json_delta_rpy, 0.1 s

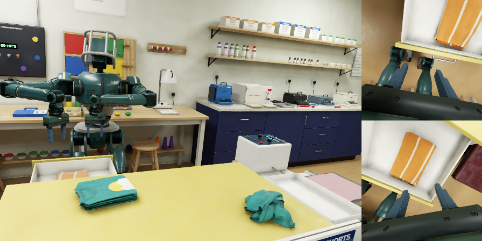R 456 -248 930, -1 0 -100, 64 -77 -1, 59. L 303 -55 894, 1 0 -100, -2 -100 0, 61. Base. Camera 1810 -194 1368, -89 39 -23, 39 92 8

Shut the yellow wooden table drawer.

{"base": {"forward": -7.6, "left": 4.6, "turn_left": 0.0}}
